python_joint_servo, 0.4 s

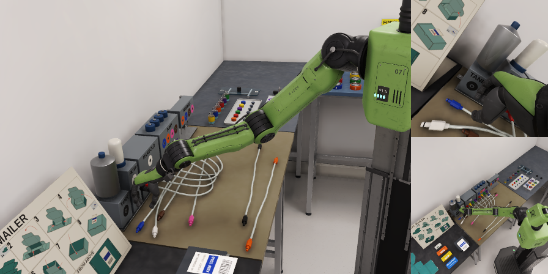R joints 20 37 67 -63 57, 542 -558 929, 8 -9 -99, 47 -87 12, 26, tips 15 26 125, 24 67 125, 6 68 125, -10 40 66. Torso joints 829. Base. Camera 1185 464 1720, -60 -67 -43, -72 69 -6
arm.servo_j([0.354, 0.643, 1.170, -1.096, 0.987])
arm.gripper.move(0.026)
arm.move_thumb(0.015, 0.026, 0.125)
arm.move_index(0.024, 0.067, 0.125)
arm.move_middle(0.006, 0.068, 0.125)
arm.move_ring(-0.010, 0.040, 0.066)
torso.move(0.829)
base.move(0.000, 0.000, 0.000)

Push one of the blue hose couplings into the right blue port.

arm.servo_j([0.515, 0.562, 0.823, -0.870, 0.888])
arm.gripper.move(0.024)
arm.move_thumb(0.015, 0.027, 0.125)
arm.move_index(0.024, 0.066, 0.125)
arm.move_middle(0.006, 0.066, 0.126)
arm.move_ring(-0.010, 0.041, 0.065)
